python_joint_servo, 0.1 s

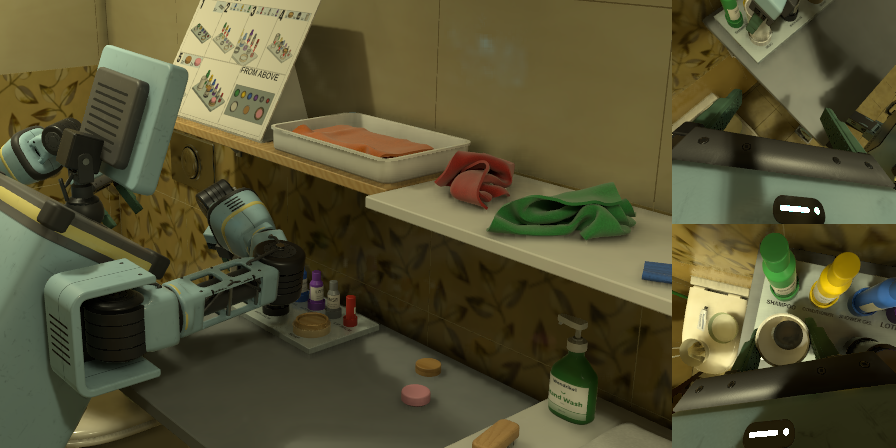R joints 125 0 -80 84 64 -85 57, 570 119 75, 43 21 -88, 43 -90 0, 58. L joints 94 83 -14 140 119 -82 8, 354 256 206, 35 -51 -79, -82 -58 0, 110. Torso joints 267. Base. Camera -514 -1551 832, 60 74 -31, 78 -63 0
right.servo_j([2.180, -0.002, -1.390, 1.470, 1.123, -1.481, 1.003])
right.gripper.move(0.058)
left.servo_j([1.636, 1.452, -0.253, 2.438, 2.075, -1.429, 0.134])
left.gripper.move(0.110)
torso.move(0.267)
base.move(0.000, 0.000, 0.000)

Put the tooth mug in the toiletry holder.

right.servo_j([2.176, -0.001, -1.393, 1.471, 1.119, -1.478, 1.003])
right.gripper.move(0.052)
left.servo_j([1.636, 1.450, -0.253, 2.437, 2.074, -1.429, 0.134])
